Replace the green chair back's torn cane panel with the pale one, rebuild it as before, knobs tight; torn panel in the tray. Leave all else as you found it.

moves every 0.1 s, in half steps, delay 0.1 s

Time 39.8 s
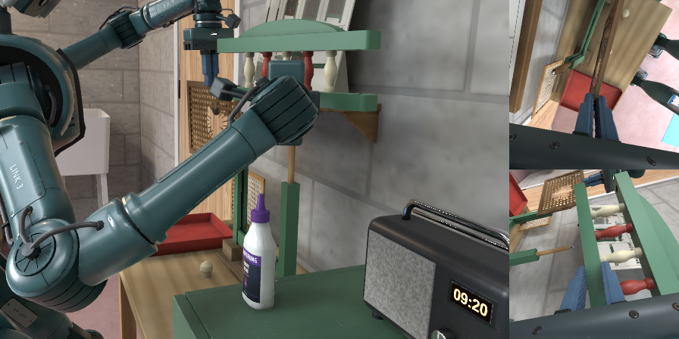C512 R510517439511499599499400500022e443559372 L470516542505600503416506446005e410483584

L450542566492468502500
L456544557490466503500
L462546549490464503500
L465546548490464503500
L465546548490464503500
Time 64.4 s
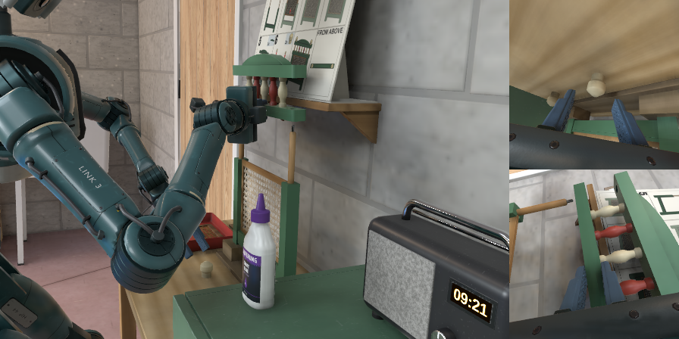C512 R502527513542498591497400499022e461567401 L467616526556574463554500584050e396540600

hold
hold
L500500500
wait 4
L499500498
R499498498
hold
hold
R500510500
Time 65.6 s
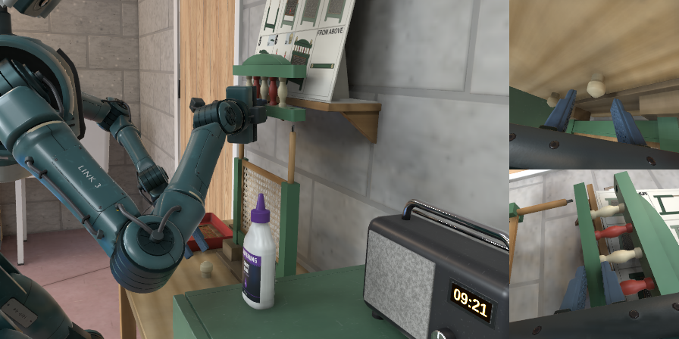C512 R502527513542498591497400499022e461567401 L467616526556574464555500584050e396541600

R500524500
R500530500
R500530500
R497538499 L500500500
R497546499
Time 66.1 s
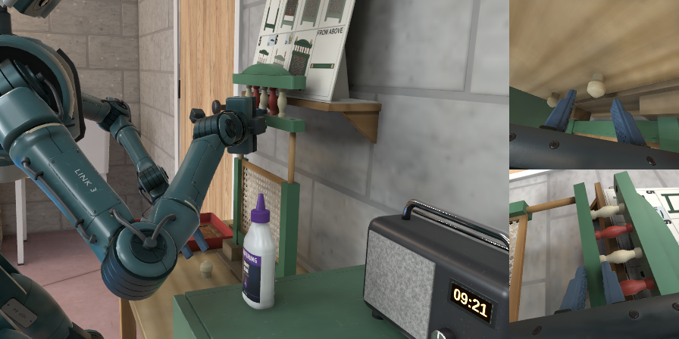C512 R502533513542497591497400499022e458569400 L467616526556574464555500584050e396541600

R499554498
R500548500
R500540500501500502500
R502530499500500504500
R502528499
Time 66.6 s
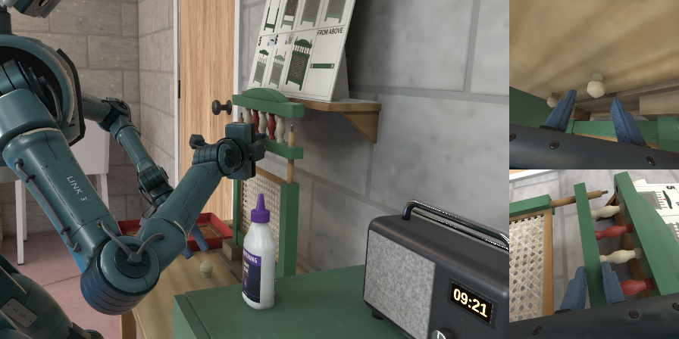C512 R502547513542498591497400499022e452573397 L467617526556574464555500584050e396541599

R502530499499500503500
R500534500e482516504
R500532500
R500530500
R500524500
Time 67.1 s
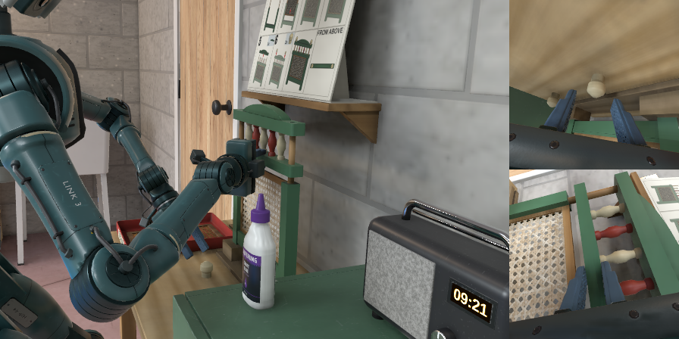C512 R502556513542500591500400500022e449576397 L467617526556574464555500584050e396541599

R499514498
hold
hold
R500500500498500501516
hold
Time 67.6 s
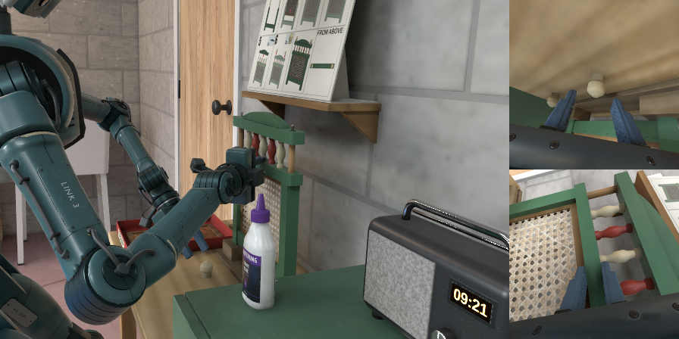C512 R502559513542500591499400500022e448576397 L467616526556574464555500584050e396541599

hold
hold
R498502496
R490500478
R480502459
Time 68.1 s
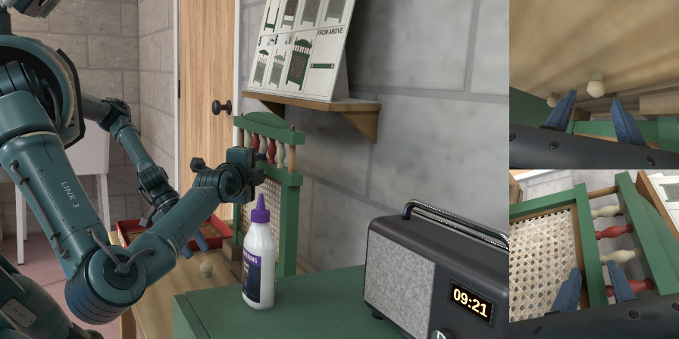C512 R502559512542500591500400501038e448576396 L467617526556574464555500584050e396541599

R474510450493498495500
R475520452486494489500
R480528467480490485500
R486536480475488481500
R489538485473488480500
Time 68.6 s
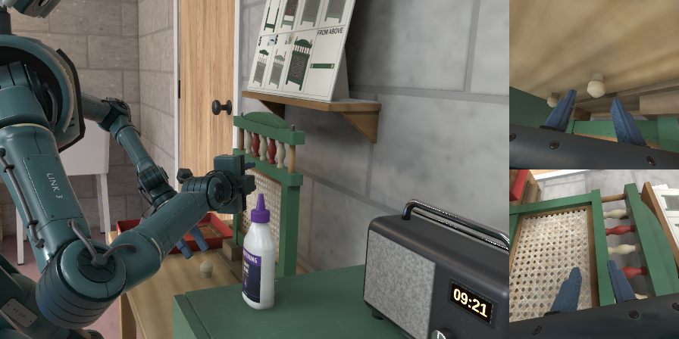C512 R496563501539506592492401510038e446568382 L467616526556574464555500584050e396541599

R490540483473490480500
R490538483473488480500
R490538483473488480500
R490538483473490480500
R488538484473488480500
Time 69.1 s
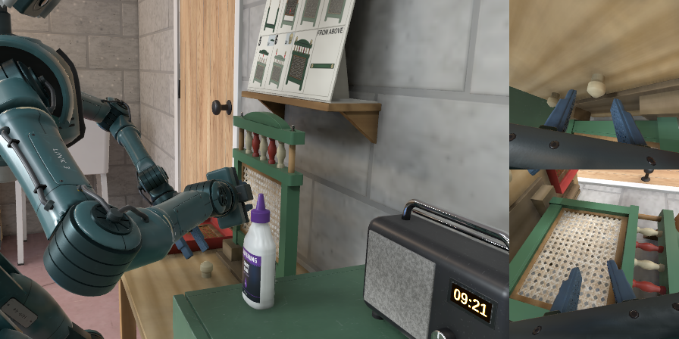C512 R493574496532523592471410533038e452554375 L467616526556574464555500584050e396541599

R490538483473488480500
R491540482471488481500
R490538483472488483500
R490536483473488482500
R490538483473488480500
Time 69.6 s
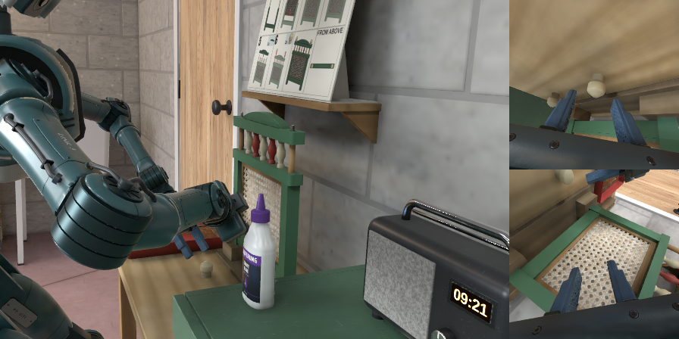C512 R490584492528541587451429550038e455546373 L467616526556574464555500584050e396541599

R491538482473490480500
R491538482473490480500
R491538482473488480500
R491536482473488480500
R491538482473488482500
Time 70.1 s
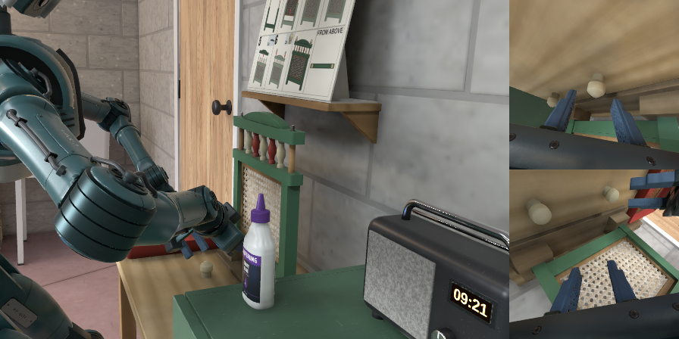C512 R488595487529557577433454559038e456544373 L467616526556574464555500584050e396541599

R491538482473488482500
R492536479473490480500
R490536480473490480500e506504508
R491538482473488482508
R495546485476490483500
